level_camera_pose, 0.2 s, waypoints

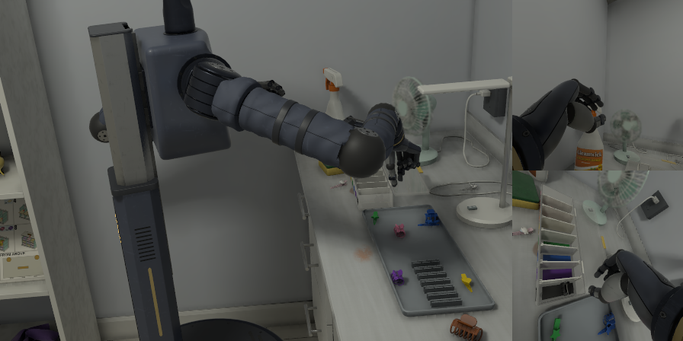R 314 675 1456, 1 100 -4, 60 2 80, 9, tips 15 30 125, 15 64 125, 7 43 74, -10 40 66, -22 39 59. L 28 521 1758, 98 13 -16, -20 86 -48, 15, tips 15 -32 124, 21 -62 125, 4 -62 125, -13 -62 121, -28 -64 109. Base. Camera 753, -3 39 92, 100 8 0
R578669614501600496560502580009t500500500i500500500m500500500r500500500l500500500 L507630690598513484480586452015t500500500i500500500m500500500r500500500l500500500 B500500500

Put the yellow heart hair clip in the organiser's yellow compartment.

R581669601507599492570501572009t500499500i500501500r500500499 Lt501500500
